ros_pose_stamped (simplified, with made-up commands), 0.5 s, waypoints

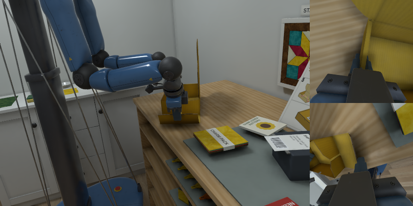R 453 -271 57, 8 39 -92, -19 -90 -40, 0. L 530 98 26, 50 -10 -86, -21 -98 0, 13. Base. Camera 372 -1106 419, 0 94 -33, 99 -4 -10
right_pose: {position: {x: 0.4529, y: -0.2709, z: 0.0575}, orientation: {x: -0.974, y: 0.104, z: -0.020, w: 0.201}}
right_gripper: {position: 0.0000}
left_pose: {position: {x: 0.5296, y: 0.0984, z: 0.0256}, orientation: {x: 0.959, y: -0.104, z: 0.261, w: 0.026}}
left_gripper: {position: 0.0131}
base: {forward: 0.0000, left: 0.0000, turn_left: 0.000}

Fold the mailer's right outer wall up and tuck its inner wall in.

right_pose: {position: {x: 0.4612, y: -0.2398, z: 0.0428}, orientation: {x: -0.972, y: 0.105, z: -0.022, w: 0.211}}
right_gripper: {position: 0.0004}
left_pose: {position: {x: 0.5323, y: 0.0987, z: 0.0151}, orientation: {x: 0.957, y: -0.098, z: 0.273, w: 0.027}}
left_gripper: {position: 0.0043}
